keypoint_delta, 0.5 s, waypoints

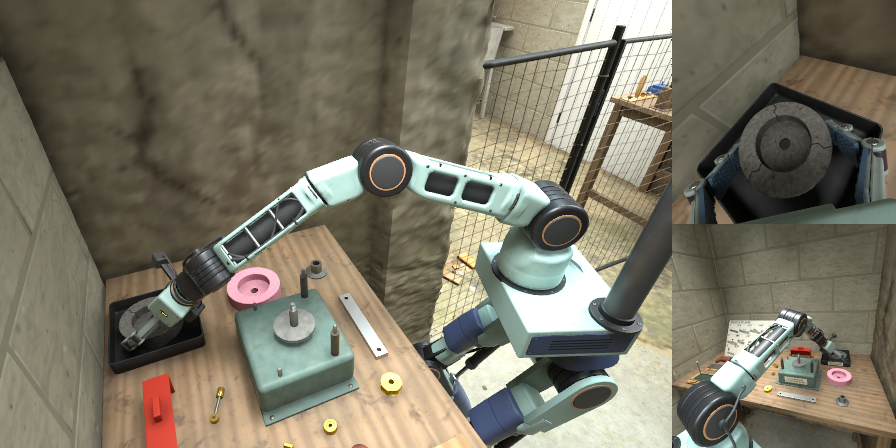R -404 687 606, -65 73 22, 34 1 94, 123. Base. Camera 1527, 0 58 82, 100 0 0

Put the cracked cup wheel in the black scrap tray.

R500501500496500486506500514 B500500500
